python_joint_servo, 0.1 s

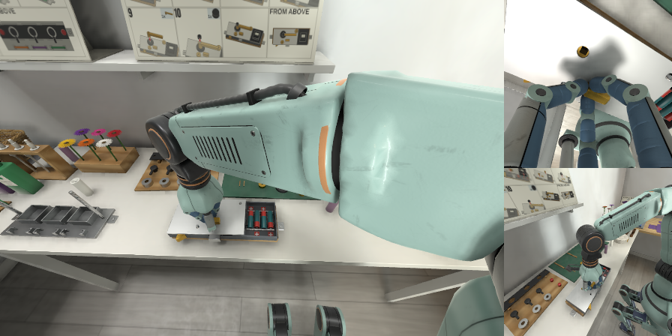R joints -52 6 96 -9 70 145, 309 335 69, -4 1 -100, -1 -100 -1, 7, tips 0 -8 145, 10 5 145, -13 7 146. Torso joints 22. Base. Head 3 45. Camera 104 214 468, 70 3 -71, 5 -100 0
arm.servo_j([-0.905, 0.107, 1.684, -0.164, 1.221, 2.532])
arm.gripper.move(0.007)
arm.move_thumb(0.000, -0.008, 0.145)
arm.move_index(0.010, 0.005, 0.145)
arm.move_middle(-0.013, 0.007, 0.146)
torso.move(0.022)
base.move(0.000, 0.000, 0.000)
head.move(0.046, 0.791)

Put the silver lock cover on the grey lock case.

arm.servo_j([-0.905, 0.107, 1.689, -0.165, 1.214, 2.532])
arm.gripper.move(0.015)
arm.move_thumb(-0.001, -0.001, 0.141)
arm.move_index(-0.023, 0.000, 0.122)
arm.move_middle(0.022, -0.002, 0.121)
